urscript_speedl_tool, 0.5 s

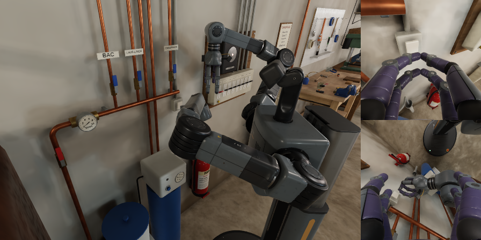R 164 324 1013, 0 100 0, -6 0 -100, 151, tips 22 -87 176, 22 87 176, -22 87 176, -22 -87 176. L 43 524 1136, -27 34 90, 96 0 28, 0, tips 22 7 176, 22 -9 176, -22 -8 175, -22 7 176. Camera 1722, 0 47 88, 100 0 0

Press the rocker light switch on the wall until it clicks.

speedl(in_tool([0.000, 0.000, 0.000, 0.00, 0.00, 0.00]), a=5) # right
rq_move(0) # right
set_thumb([0.000, 0.000, 0.000]) # right
set_index([0.000, 0.000, 0.000]) # right
set_middle([0.000, 0.000, 0.000]) # right
set_ring([0.000, 0.000, 0.000]) # right
speedl(in_tool([0.025, -0.033, 0.067, 0.00, 0.00, 0.00]), a=5) # left
rq_move(255) # left
set_thumb([0.000, 0.003, 0.001]) # left
set_index([0.000, -0.003, 0.000]) # left
set_middle([0.000, 0.000, 0.000]) # left
set_ring([0.000, 0.004, 0.000]) # left
